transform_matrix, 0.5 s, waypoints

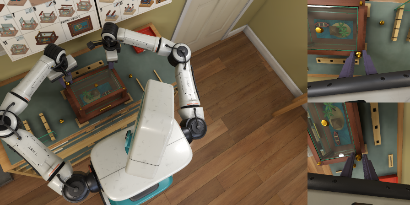R 534 -96 172, 0 0 -100, 96 -26 0, 26. L 517 133 172, 0 0 -100, -26 97 0, 25. Base. Camera -20 146 1237, 24 -30 -92, -45 -87 17
right matrix: 0.264 0.965 0.000 0.534 0.965 -0.264 -0.003 -0.096 -0.003 0.000 -1.000 0.172; gripper: 0.026
left matrix: -0.966 -0.259 0.001 0.517 -0.259 0.966 -0.003 0.133 0.000 -0.003 -1.000 0.172; gripper: 0.025
base: 0.000 0.000 0.000

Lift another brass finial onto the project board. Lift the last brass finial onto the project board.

right matrix: 0.651 0.759 0.000 0.534 0.759 -0.651 -0.005 -0.096 -0.004 0.003 -1.000 0.171; gripper: 0.000
left matrix: -0.983 0.183 0.002 0.517 0.183 0.983 0.003 0.133 -0.002 0.003 -1.000 0.171; gripper: 0.000
